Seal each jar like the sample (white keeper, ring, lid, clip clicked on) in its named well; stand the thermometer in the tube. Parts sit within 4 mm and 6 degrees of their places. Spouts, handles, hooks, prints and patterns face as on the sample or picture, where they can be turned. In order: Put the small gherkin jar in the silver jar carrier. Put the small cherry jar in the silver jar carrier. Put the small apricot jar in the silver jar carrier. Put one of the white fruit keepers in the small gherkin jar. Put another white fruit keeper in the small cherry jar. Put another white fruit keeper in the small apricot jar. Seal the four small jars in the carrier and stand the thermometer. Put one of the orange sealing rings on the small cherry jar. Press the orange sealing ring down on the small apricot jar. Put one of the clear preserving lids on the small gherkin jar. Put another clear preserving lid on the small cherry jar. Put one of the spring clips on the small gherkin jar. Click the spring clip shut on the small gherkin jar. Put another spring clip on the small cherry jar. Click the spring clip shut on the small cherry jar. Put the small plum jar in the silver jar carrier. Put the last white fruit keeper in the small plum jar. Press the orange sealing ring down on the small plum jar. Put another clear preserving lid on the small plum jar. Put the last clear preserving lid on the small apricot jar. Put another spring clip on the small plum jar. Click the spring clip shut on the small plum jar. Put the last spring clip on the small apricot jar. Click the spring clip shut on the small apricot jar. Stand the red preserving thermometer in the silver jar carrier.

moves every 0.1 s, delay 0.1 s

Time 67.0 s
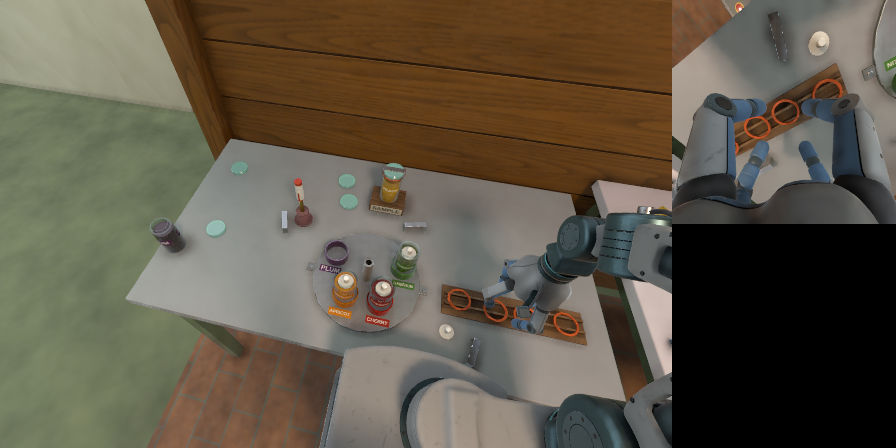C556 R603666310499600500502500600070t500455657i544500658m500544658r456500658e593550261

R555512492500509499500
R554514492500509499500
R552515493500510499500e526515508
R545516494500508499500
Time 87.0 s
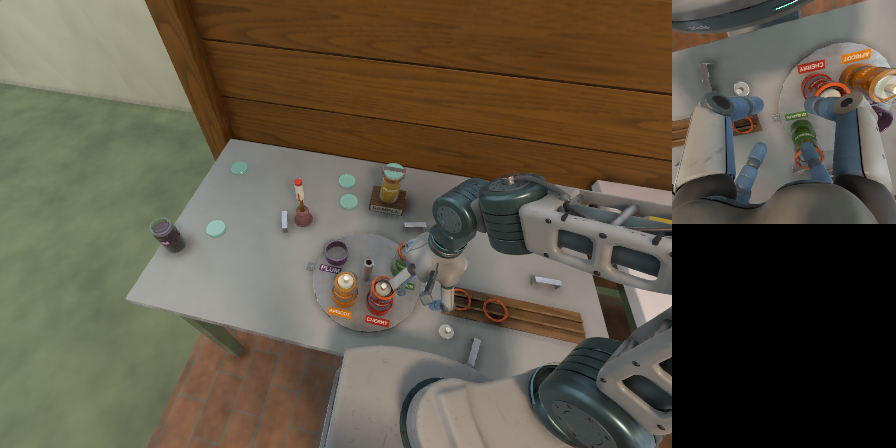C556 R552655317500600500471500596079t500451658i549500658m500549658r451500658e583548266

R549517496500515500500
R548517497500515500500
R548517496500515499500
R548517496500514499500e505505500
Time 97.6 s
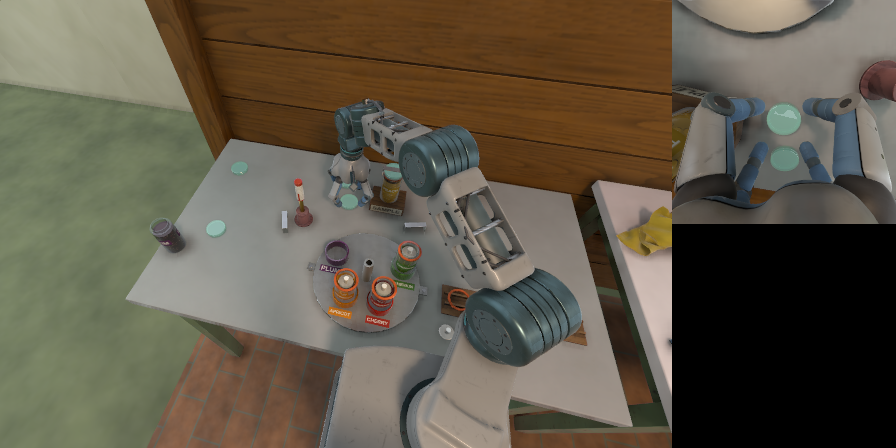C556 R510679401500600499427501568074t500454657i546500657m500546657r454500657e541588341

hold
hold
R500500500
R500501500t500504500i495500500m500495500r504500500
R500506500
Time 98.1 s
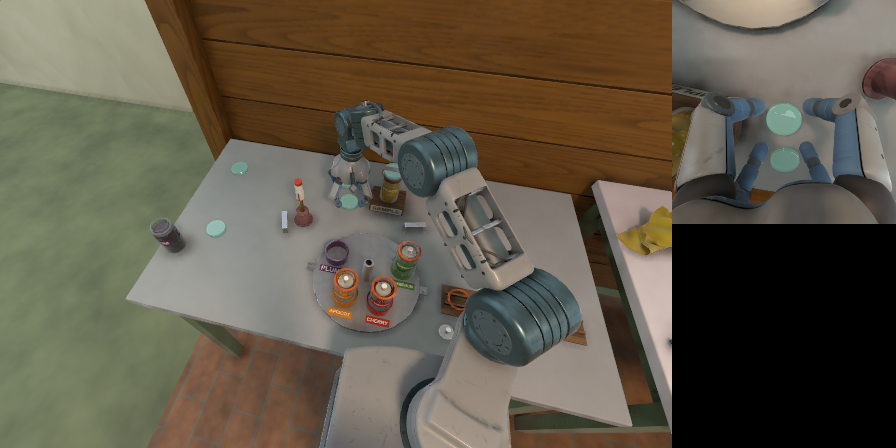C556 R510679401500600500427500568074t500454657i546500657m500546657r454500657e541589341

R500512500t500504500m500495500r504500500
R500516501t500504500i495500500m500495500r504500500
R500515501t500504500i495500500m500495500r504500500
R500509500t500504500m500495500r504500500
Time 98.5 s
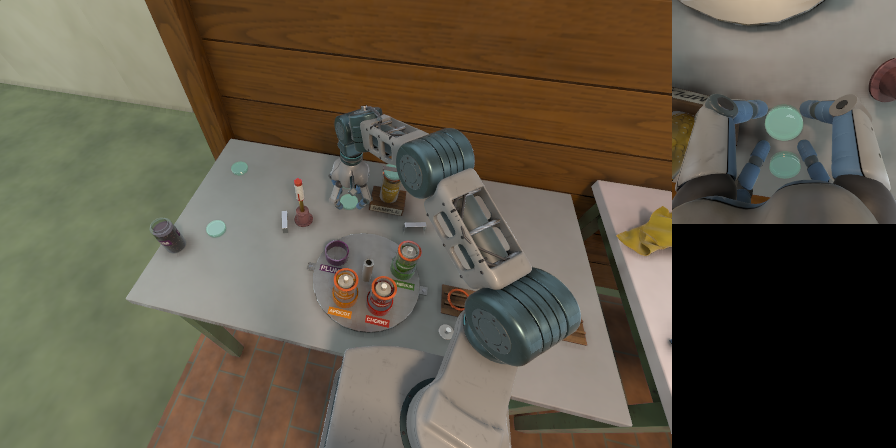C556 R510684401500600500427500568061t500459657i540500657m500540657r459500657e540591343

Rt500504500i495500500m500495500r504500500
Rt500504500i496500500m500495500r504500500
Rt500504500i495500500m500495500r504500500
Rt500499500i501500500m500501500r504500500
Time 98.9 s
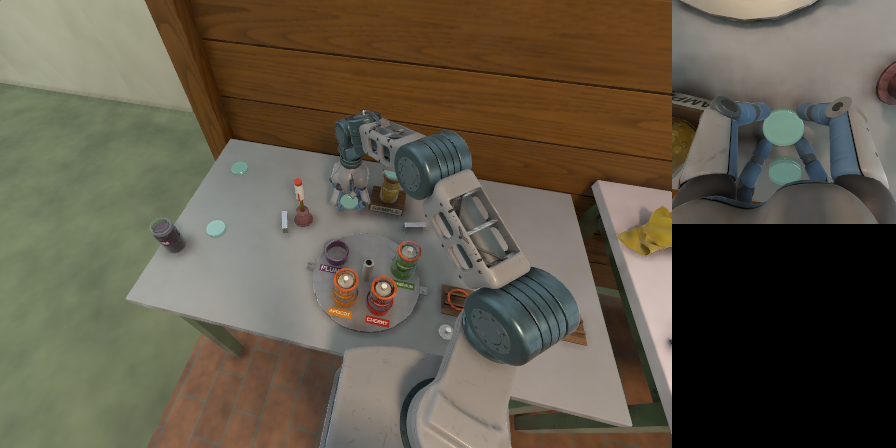C556 R510686401500600500427500568053t500464657i536500658m500535658r463500657e540592343

R500499500t500502499i496500498m500496498r503500499
R500490500t500505498i491500497m500490497r507500498
R500478500t500509497i486500495m500486495r511500496
R500464500500501500500i487500496e505486492
R501455499500503500500r511500496
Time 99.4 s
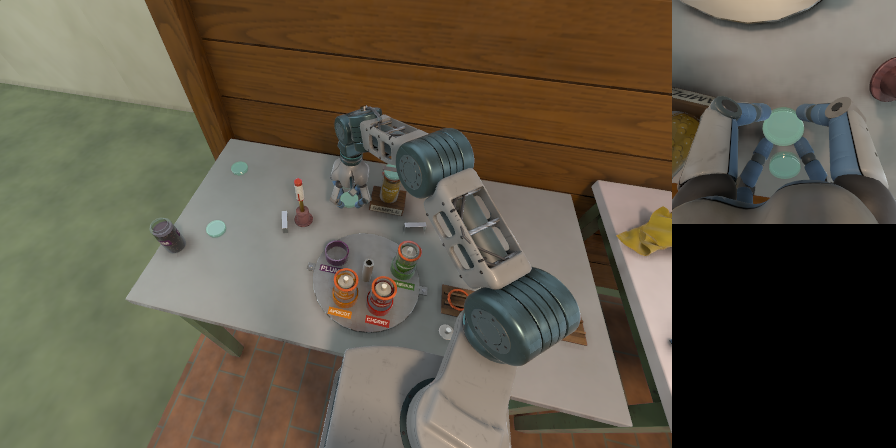C556 R510680401500600500427500568051t500464657i534500657m500534657r464500657e541588341

R502449497500504500500
R504448494500504500500
R509452485500504500500
R515458476499505500500
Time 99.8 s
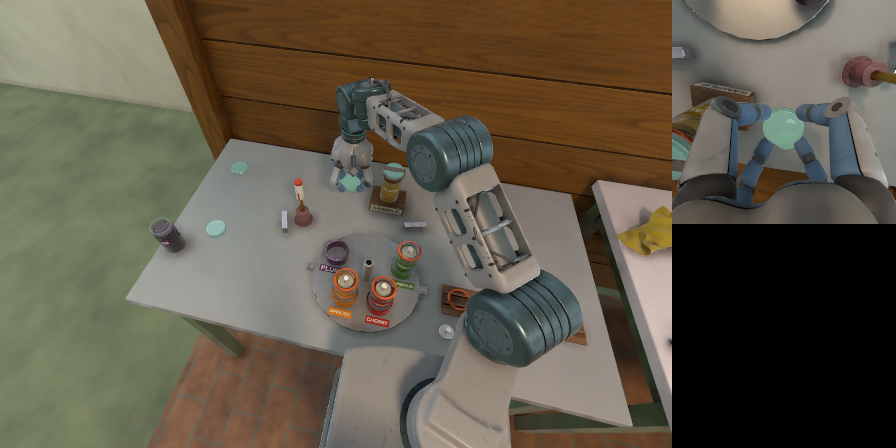C556 R511658399500600501431499572051t500464657i534500657m500534657r465500657e545577335

R521469466499505500500
R524482459499504500500
R527493454500504500500
R528500453500504500500
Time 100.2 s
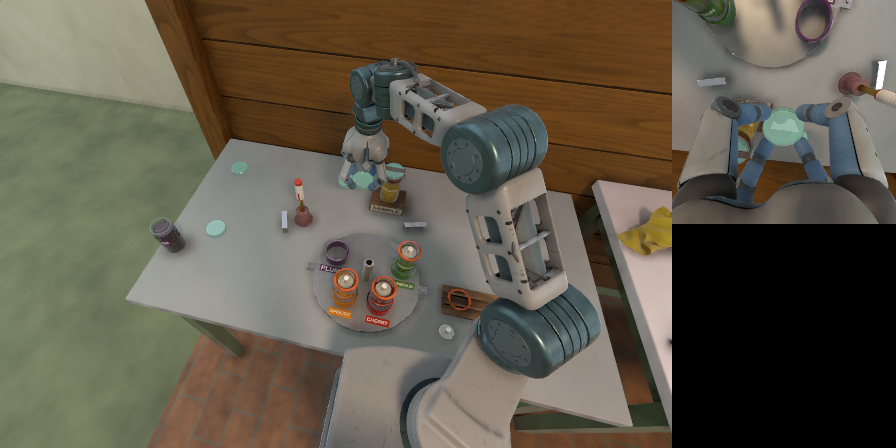C556 R520647385500600501436499577051t500464657i534500657m500534657r465500657e555565320

R528503453499504500500e526484462
R527503454499504500500e525487462
R527503454499504500500
R527504454499504500500
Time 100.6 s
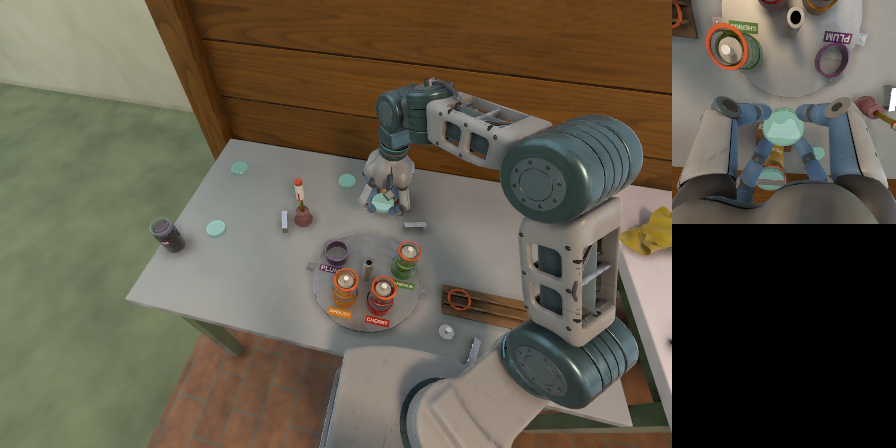C556 R532649365500600501441499581051t500464657i534500657m500534657r465500657e566558303

R527506455499504500500
R525507458499504500500
R519509467499503500500
R513511479499502500500
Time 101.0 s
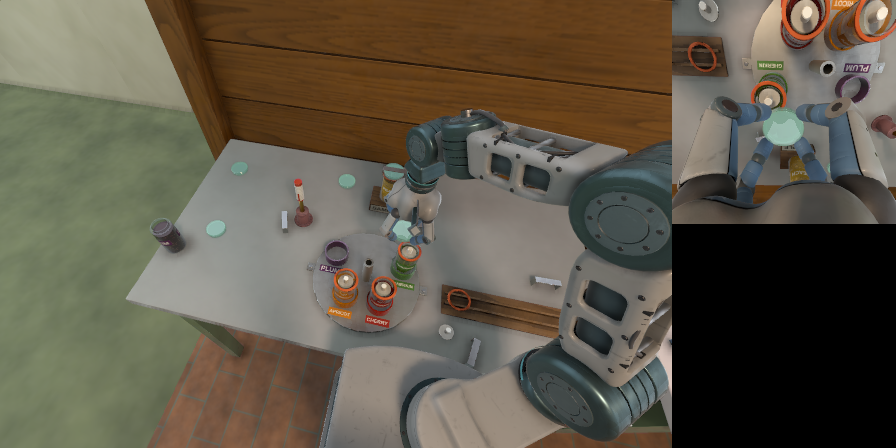C556 R543651347500600501446499584051t500464657i534500657m500534657r465500657e574553289

R507508490
hold
hold
hold
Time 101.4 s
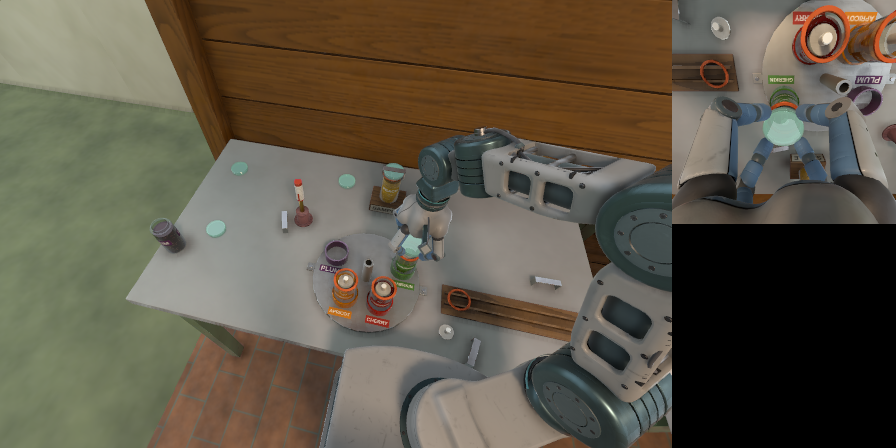C556 R545654342500600500447500585051t500464657i534500657m500534657r465500657e575553287

hold
hold
R500503501
R500506501
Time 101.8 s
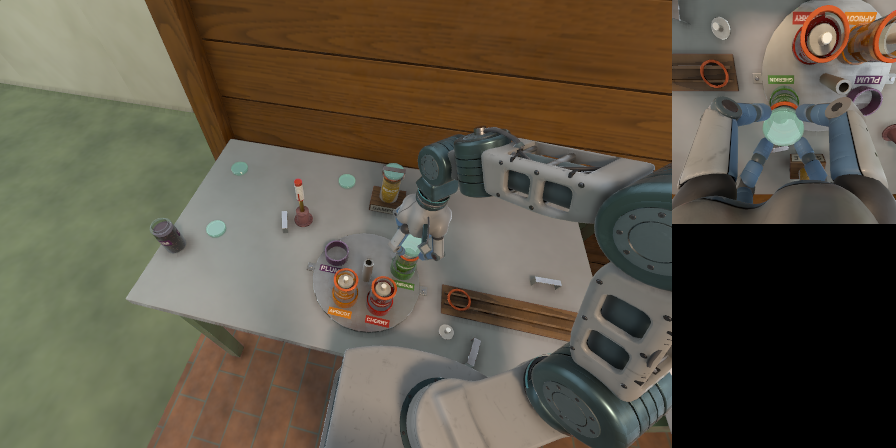C556 R545654343500600500447500585051t500464657i534500657m500534657r465500657e574553287

R500507501
R500507500
R500508499
R500507500
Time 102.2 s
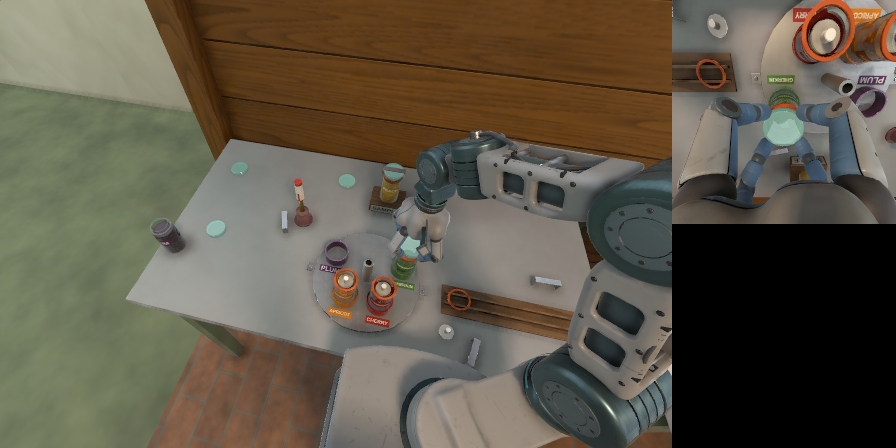C556 R545657343500600500447500584051t500464657i534500657m500534657r465500657e574554289

R500505500
hold
hold
hold
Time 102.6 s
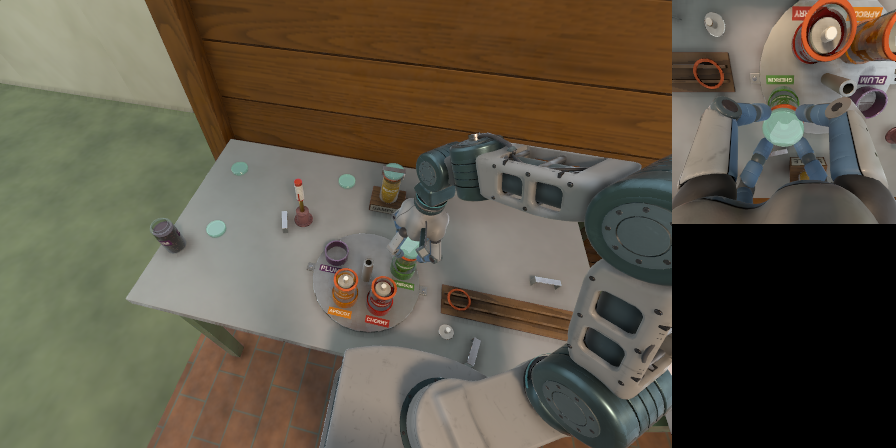C556 R545658343499600500447499584051t500464657i534500657m500534657r464500657e574554289

hold
hold
hold
R500501499
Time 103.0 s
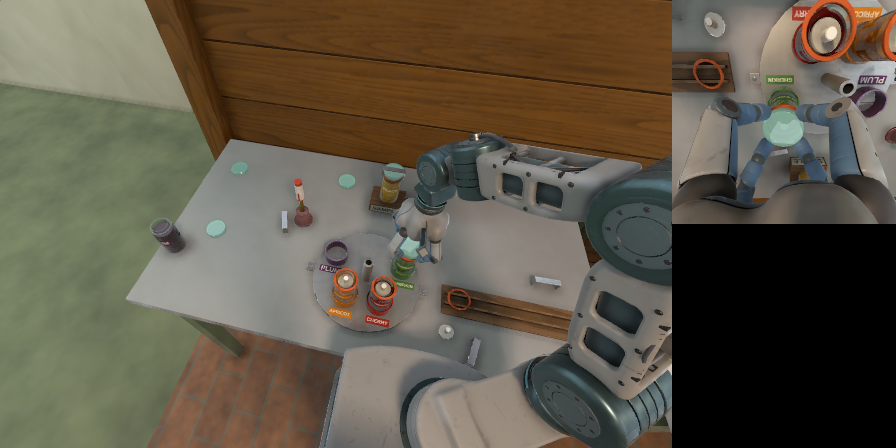C556 R545658343499600500447499584051t500464657i534500657m500534657r464500657e574554289

R500499499
R499499500
hold
R499503500
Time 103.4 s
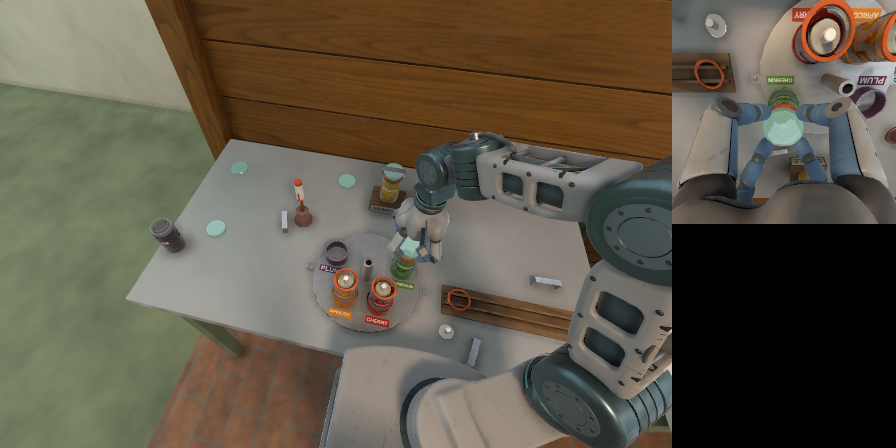C556 R545657343499600500446500584051t500464657i534500657m500534657r465500657e574554289

R500504500
R500503500
hold
R500501500
hold
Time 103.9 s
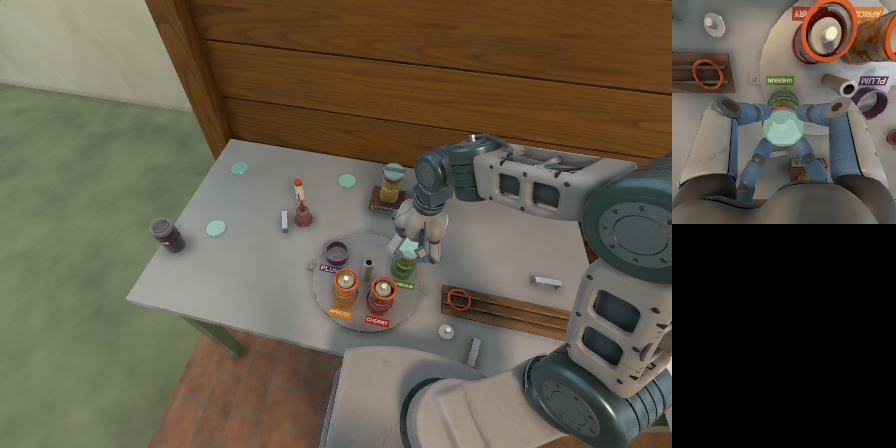C556 R545659343500600500447500584051t500464657i534500657m500534657r465500656e573554289

hold
Rt500507498i488499496m501488496r511499496
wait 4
Ri488499496m501488496r511499496
Ri488499496m501488496r511499496
Ri488499496m501488496r511499496
Ri488499496m501488496r511499496
Ri488499497m501488497r511499497
Ri488499497m501488497r511499497
Ri488499496m501488496r511499496
Ri488499496m501488496r511499497
Ri488499496m501488496r511499497
Ri488499496m501488496r511499497
Ri488499496m501488496r511499496
Ri488499496m501488496r511499496
Ri488499496m501488496r511499496
Ri488499496m501488496r511499497
Rt500504499i493499498m501493498r506499498
R500500500t500501500i499500500m500499500r501500500
Rt500498500i502500500m500502500r498500500
R500500500t500496500i504500500m500504500r496500500
R500494501t500491500i511500500m500511500r491500500
R500483502t500491501m500511500r491500501
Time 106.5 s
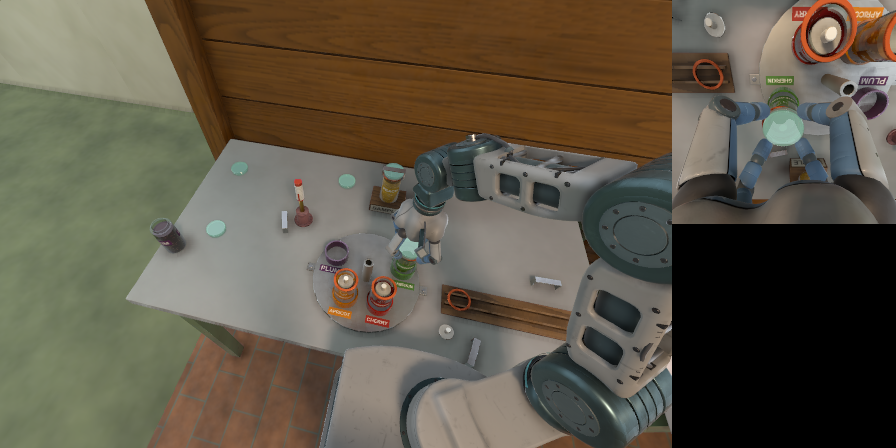C556 R545658343500600500447500584061t500459657i539500658m500539658r460500657e574554289

R497472507t500495501m500507500r494500501
R492465518
R486466531r499500500
R481474542
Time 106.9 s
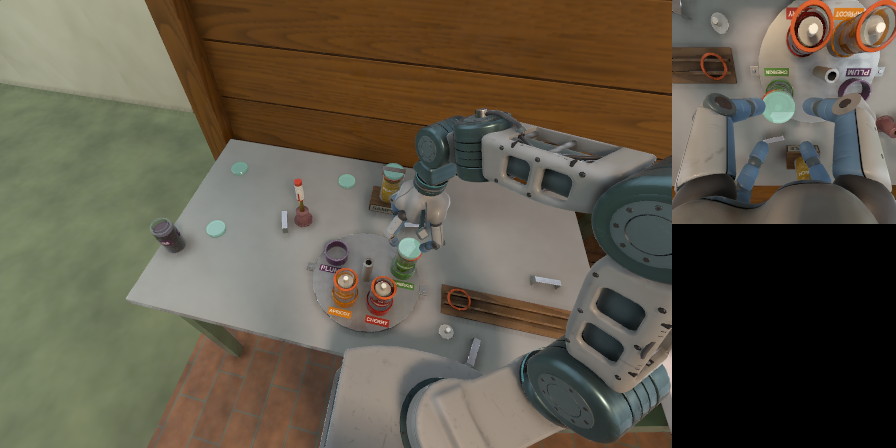C556 R542644350499600500447499584073t500454658i547500658m500546658r454500658e573553291

R478485548
R477493551
R477498552t500499500e477521545
R476499552
